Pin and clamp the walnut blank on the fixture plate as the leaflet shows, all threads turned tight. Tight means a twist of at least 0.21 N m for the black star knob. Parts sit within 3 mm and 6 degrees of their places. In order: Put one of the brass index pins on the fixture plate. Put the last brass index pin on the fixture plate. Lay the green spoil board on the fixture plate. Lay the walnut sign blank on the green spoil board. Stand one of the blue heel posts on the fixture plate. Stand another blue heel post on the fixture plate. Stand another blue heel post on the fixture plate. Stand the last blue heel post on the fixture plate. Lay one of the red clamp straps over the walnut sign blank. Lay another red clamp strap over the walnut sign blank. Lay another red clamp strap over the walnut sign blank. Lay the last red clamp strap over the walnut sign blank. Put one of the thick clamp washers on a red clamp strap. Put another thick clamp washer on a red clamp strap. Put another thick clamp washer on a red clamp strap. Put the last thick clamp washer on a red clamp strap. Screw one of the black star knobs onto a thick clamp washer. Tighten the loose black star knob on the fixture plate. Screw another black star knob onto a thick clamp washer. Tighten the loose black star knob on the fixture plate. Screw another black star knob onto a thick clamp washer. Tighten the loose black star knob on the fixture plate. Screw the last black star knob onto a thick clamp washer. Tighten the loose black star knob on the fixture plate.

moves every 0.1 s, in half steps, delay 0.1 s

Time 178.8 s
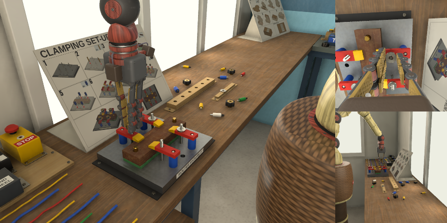C529 R476589397500600500419500559022e546442383

R503498501
R503504501
R503508501
R503496501
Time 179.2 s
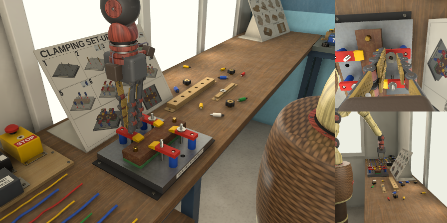C529 R476589396500600500419500559022e546442383

hold
hold
hold
hold
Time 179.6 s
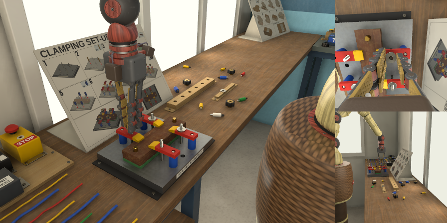C529 R476589397500600499419501559022e546442383

hold
R503494501
R502492499
hold
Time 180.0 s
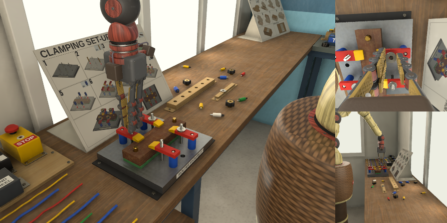C529 R476589397500600499419500559022e547442383

hold
hold
R504498500499500503500
R505498502497500503500
R505500502
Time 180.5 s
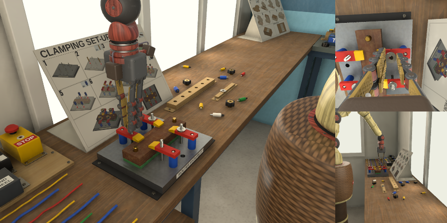C529 R476589396499600499419500559022e547441383

R503504501498500501500
R502508499
R502510499
R504514498
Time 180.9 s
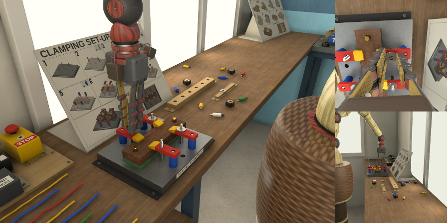C529 R476589397499600498419500559022e547442383

R502496499
hold
hold
hold
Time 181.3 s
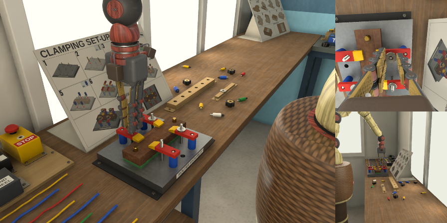C529 R476590397499600498419500559022e547442383

hold
hold
R504494498
R504490500502500499500
R505492502504500498500
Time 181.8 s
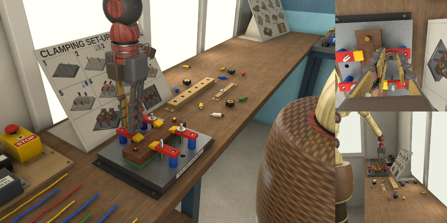C529 R476589396499600498419500559022e547442383

R503500503
R503506501
R503508501
R504508498
